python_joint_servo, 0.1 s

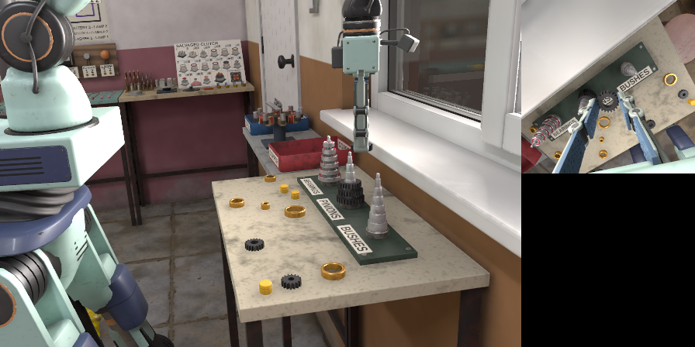R joints -11 38 -5 92 4 50 16, 564 68 979, 0 0 -100, -21 -98 0, 38. Torso joints 421. Base. Camera 386 -831 1206, -1 95 -30, 100 -1 -6
arm.servo_j([-0.185, 0.665, -0.084, 1.606, 0.071, 0.876, 0.286])
arm.gripper.move(0.038)
torso.move(0.421)
base.move(0.000, 0.000, 0.000)

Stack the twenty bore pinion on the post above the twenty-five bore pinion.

arm.servo_j([-0.223, 0.671, -0.040, 1.596, 0.036, 0.878, 0.215])
arm.gripper.move(0.026)
